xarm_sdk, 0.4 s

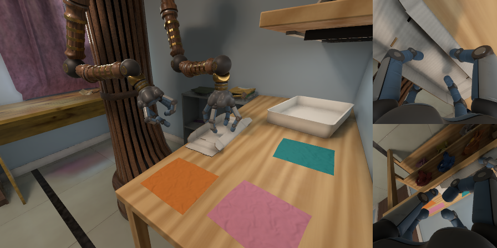R 471 -177 881, 54 17 -82, 78 25 57, 15, tips 0 0 179, 34 0 132, 0 35 132, -34 0 132. L 620 32 832, 3 0 -100, 100 5 3, 111, tips 0 61 177, 51 0 179, -1 -69 179, -51 0 179. Base. Camera 1010 -642 1178, -62 68 -40, 75 66 -4
right.set_servo_cartesian([471.4, -177.5, 881.1, 145.3, 0.1, 107.7])
right.set_gripper_position(67)
right.move_thumb(0.0, -0.3, 178.9)
right.move_index(33.9, 0.1, 132.3)
right.move_middle(-0.1, 34.7, 132.4)
right.move_ring(-33.9, 0.2, 132.4)
left.set_servo_cartesian([619.8, 32.5, 832.0, 178.3, 0.0, 92.8])
left.set_gripper_position(482)
left.move_thumb(0.0, 61.5, 177.4)
left.move_index(51.2, -0.1, 178.6)
left.move_middle(-0.6, -69.0, 178.9)
left.move_ring(-50.8, -0.1, 178.5)
base.move(0.0, 0.0, 0.0)

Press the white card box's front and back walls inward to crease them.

right.set_servo_cartesian([472.0, -177.5, 880.8, 145.3, 0.1, 107.7])
right.move_thumb(0.0, -0.6, 179.4)
right.move_index(33.8, -0.1, 132.0)
right.move_middle(0.0, 34.9, 132.2)
right.move_ring(-34.1, -0.1, 132.2)
left.set_servo_cartesian([619.0, 32.4, 830.6, 180.0, 0.0, 92.6])
left.set_gripper_position(489)
left.move_thumb(0.0, 62.5, 177.4)
left.move_index(52.3, -0.1, 178.6)
left.move_middle(-0.5, -70.0, 179.0)
left.move_ring(-51.8, -0.1, 178.5)
base.move(0.1, 0.0, 0.0)
